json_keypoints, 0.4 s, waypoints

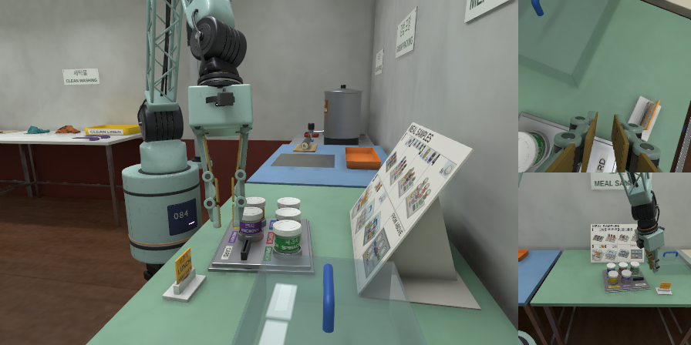R 725 -278 978, 27 -22 -94, -66 -75 -1, 22. Base. Camera 1195 -665 1205, -68 69 -23, 72 70 -2
{"arm": {"points": [691.8, -250.7, 1090.3, 738.5, -261.7, 978.3, 710.5, -293.4, 977.7]}, "base": [0.0, 0.0, 0.000]}

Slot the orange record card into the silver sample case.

{"arm": {"points": [677.4, -318.3, 1080.7, 716.3, -344.7, 968.3, 679.6, -365.7, 968.5]}, "base": [0.1, -0.1, 0.000]}
